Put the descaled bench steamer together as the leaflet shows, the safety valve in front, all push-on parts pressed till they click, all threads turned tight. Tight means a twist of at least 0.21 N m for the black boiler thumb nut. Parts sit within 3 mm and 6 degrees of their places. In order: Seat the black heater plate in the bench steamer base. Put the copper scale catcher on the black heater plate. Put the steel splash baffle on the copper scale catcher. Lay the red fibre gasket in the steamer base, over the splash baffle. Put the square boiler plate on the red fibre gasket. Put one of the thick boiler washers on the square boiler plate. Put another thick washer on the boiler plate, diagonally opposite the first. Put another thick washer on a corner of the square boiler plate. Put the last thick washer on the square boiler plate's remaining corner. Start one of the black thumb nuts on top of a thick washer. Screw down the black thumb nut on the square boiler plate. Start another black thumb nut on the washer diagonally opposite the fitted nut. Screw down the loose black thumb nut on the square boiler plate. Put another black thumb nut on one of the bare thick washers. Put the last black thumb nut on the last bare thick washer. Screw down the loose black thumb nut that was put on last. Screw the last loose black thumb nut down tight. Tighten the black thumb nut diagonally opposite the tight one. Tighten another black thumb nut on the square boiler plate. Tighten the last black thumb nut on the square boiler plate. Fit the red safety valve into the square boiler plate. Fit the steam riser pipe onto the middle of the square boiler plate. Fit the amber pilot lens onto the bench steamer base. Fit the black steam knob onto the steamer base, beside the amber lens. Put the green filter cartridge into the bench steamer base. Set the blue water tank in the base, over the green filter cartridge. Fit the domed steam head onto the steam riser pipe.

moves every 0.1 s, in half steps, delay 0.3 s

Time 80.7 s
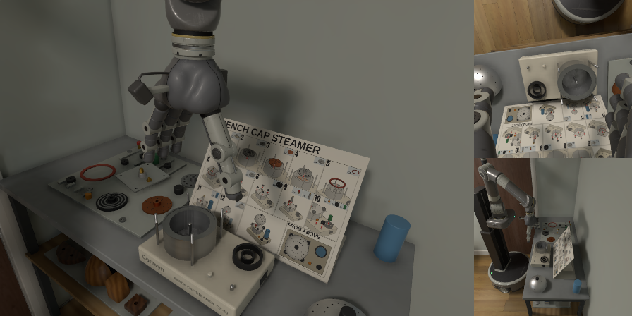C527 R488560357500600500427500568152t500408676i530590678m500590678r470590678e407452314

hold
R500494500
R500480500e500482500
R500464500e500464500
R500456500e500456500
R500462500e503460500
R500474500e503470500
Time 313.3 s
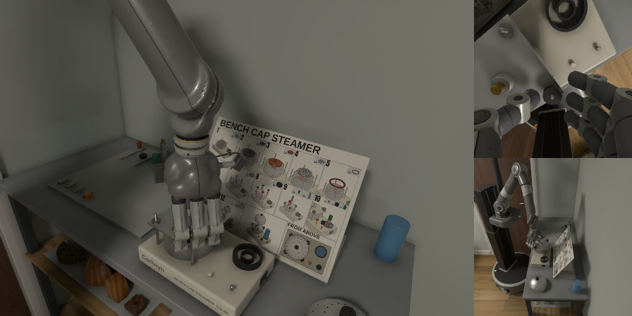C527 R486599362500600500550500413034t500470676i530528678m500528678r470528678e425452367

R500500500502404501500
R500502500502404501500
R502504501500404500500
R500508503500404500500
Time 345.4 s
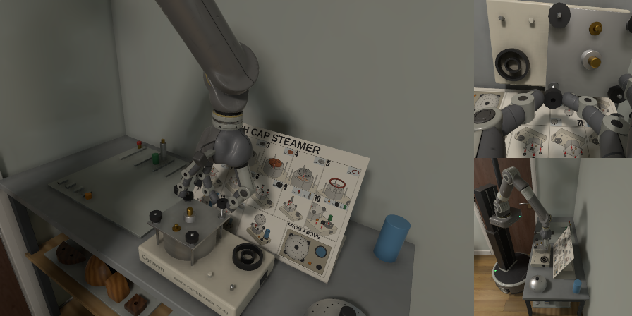C527 R501595383500600500416500554023t500476675i530594676m500522678r470594676e442455348

R500512500
R500514500
R500512500
R500508500
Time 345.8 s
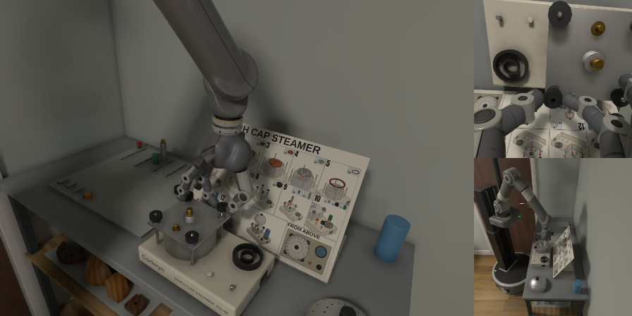C527 R501598383500600500416500554023t500476675i530594676m500522678r470594676e444456348

R500504500
Rt500509497i500501500m500484494r500501500
Rt500511497m500481493
Rt500514495m500478491
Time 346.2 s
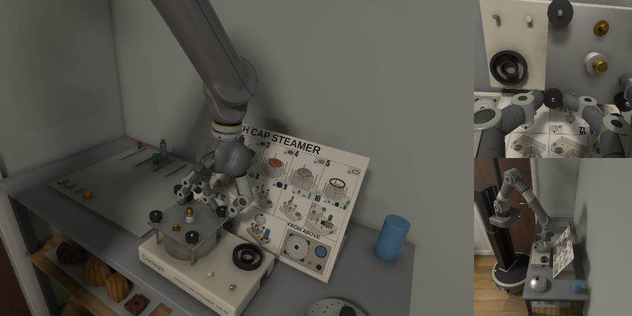C527 R500600383499600500416500554023t500476675i530594676m500522678r470594676e445457349

Rt500516494m500475489
Rt500508498m500487496
Rt500499500m500500501
Rt500498500m500502500
Rt500497500m500503500
Rt500496500m500503500
Rm500503500
R500500500i500507497m500503500r500507497
Ri500517491r500518490
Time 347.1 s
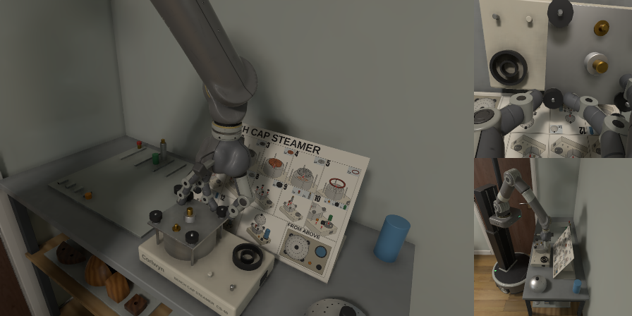C527 R501600383500600500416500554028t500474676i530595676m500524678r470595676e445457349

Rt500499500i500518489r500520488
Ri500515490r500518488
R500494500t500499500i500513490r500512491
R500482500i500510492r500508493
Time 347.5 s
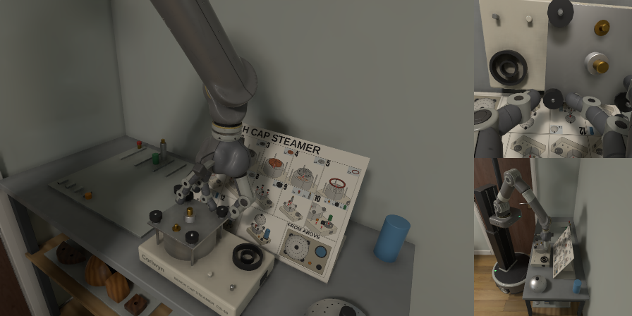C527 R501600383500600500416500554033t500471676i530606671m500527678r470607670e445457349

R500472500i500507494r500505496
R498464499
R500464500i500502498
R500470500
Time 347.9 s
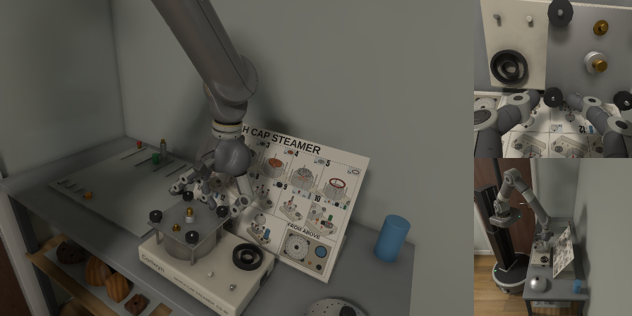C527 R501599383500600500416500554034t500470676i530621660m500528678r470621660e444456348

R500482500
hold
hold
R501500498
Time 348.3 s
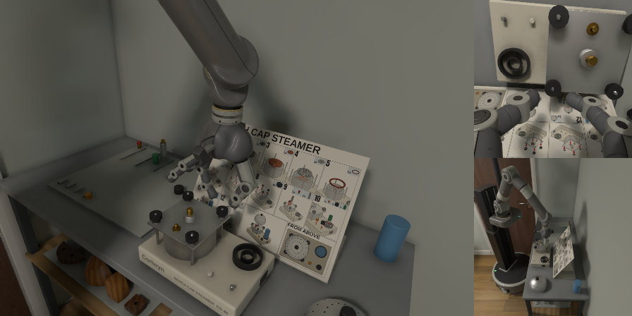C527 R500591383500600500416500554035t500470676i530624657m500528678r470624657e440453346

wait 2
Rm500501500
Rt500491504i500496504m500509503r500496504
Rt500470506i500485511m500528505r500485511
Rt500451504i500474518m500543503r500478516
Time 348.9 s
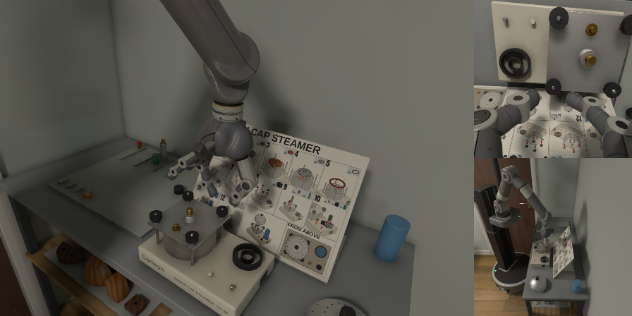C527 R501590383500600500416500554035t500470676i530624657m500528678r470624657e440453346

Rt500448497i500472516m500551497r500473515
Ri500480510
Rt500480494m500519495
Rr500498500
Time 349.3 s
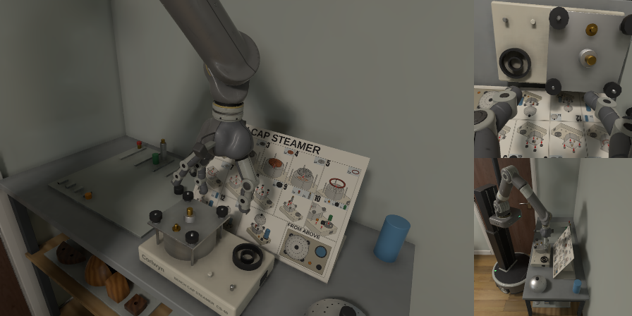C527 R501590383500600500416500554122t500427682i530601674m500572683r470600675e440453346

hold
Rt500502499i500495501m500496500r500495501
Rt500511499i500487500m500488500r500487500
R500500500500496500500i500488500m500489500
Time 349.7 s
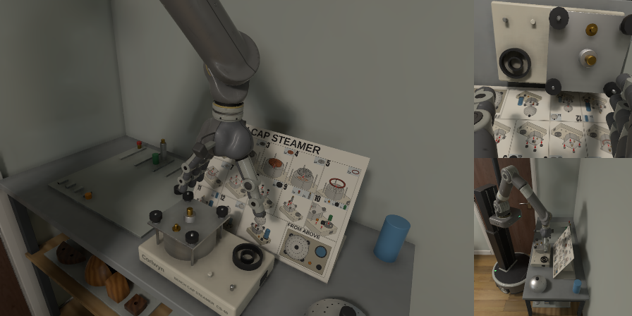C527 R501590383500600500416500554152t500408677i530591678m500590678r470591678e440453346

R500500500500494500500t500509499i500489499m500490499r500490499
R500498500500494500500t500508499i500489499m500490499r500489499
R500498500500494500500t500507500i500488500m500489500r500488500
R500498500500494500500t500507500i500487500m500488500r500488500
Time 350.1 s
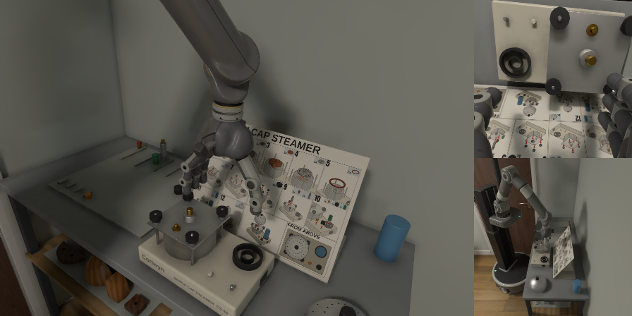C527 R501590383500600500414500552134t500419676i530576678m500577678r470577678e440453346

R500500500500492500500t500507499i500487500m500488500r500487500
R500500500500492500500t500508500i500487500m500488500r500487500
R499500502500492500500t500509500i500487500m500488500r500487500
R499498502500492500500t500510500i500488500m500488500r500488500
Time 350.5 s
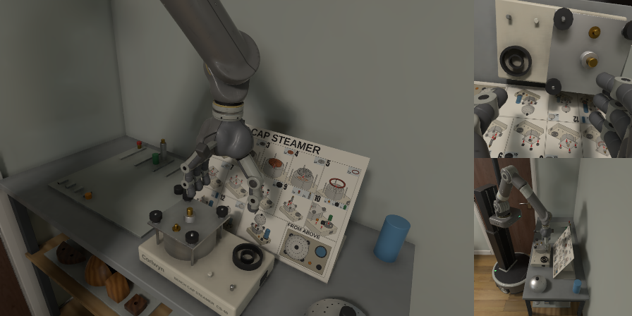C527 R501590383500600500412500547111t500428676i530560678m500562678r470561678e440453346

R500498500500490500500t500510500i500488500m500488500r500488500
R500498500500490500500t500511500i500488500m500488500r500488500
R500500500500490500500t500511500i500488500m500488500r500488500
R500500500500488500500t500511500i500488500m500488500r500488500
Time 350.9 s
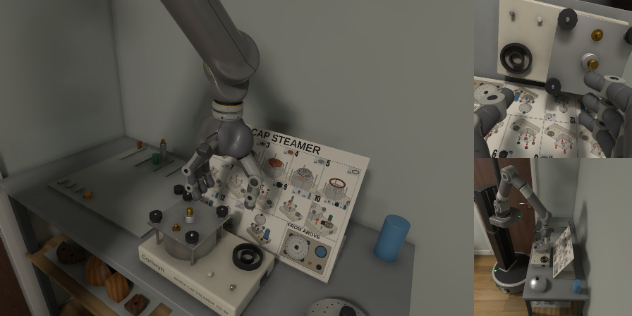C527 R501590383500600500409500541086t500438676i530545678m500548678r470546678e440453345

R498500499500488500500t500511500i500495500m500488500r500489500
R498498499500488500500t500512500i500495500m500495500r500495500
R500498500500488500500t500512500i500496500m500495500r500497500
R500500500500486500500t500512500
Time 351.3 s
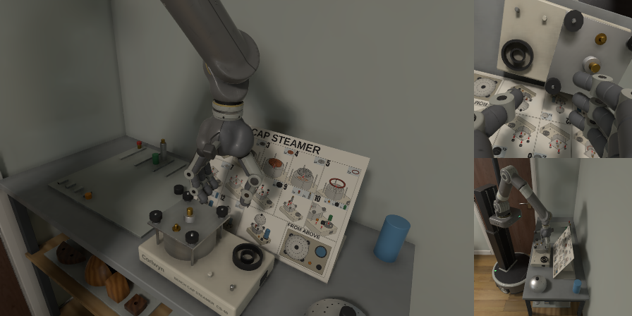C527 R500590383500600499406500533059t500451676i530532678m500533678r470531678e440453345

R500500500502486501500t500512500
R500500500502486501500t500507498i500496499m500495499r500495499
R500500500500486500500t500503499i500500501m500499500r500499500
R500500500500486500500t500506499i500498500m500498500r500498500
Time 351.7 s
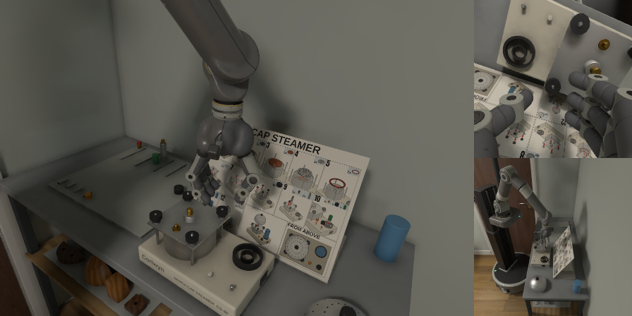C527 R500590383500600500403500523041t500464676i530528678m500528678r470529678e441453343

R500502500500488500500t500514497i500494499m500494499r500495499
R500502500500488500500t500501500i500500499m500501500r500501500
R499500502500488500500t500497501i500503500m500503500
R499500502500488500500r500504501
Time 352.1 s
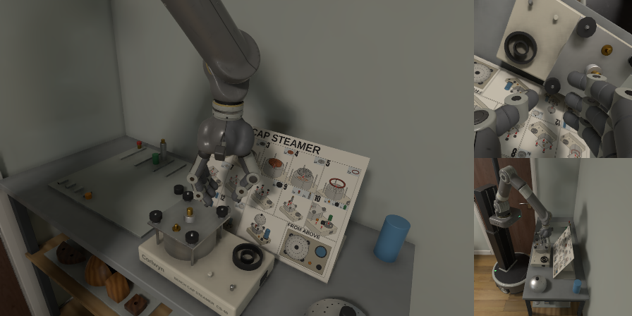C527 R501590383499600500401500513029t500472675i530525678m500525678r470525677e441453343

R500502500500490500500
R501502498500490500500e499500504
R501502498501490498500
R499502502501490498500
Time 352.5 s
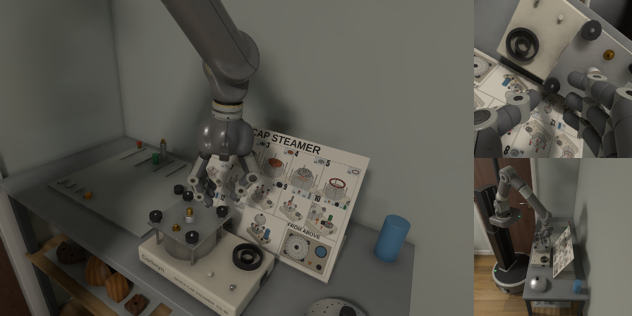C527 R500590383499600500400499504034t500470675i530528678m500528678r470528678e442453342

R498502499500492500500
R500504500500492500500
R500504500500492500500
R500504500500492500500
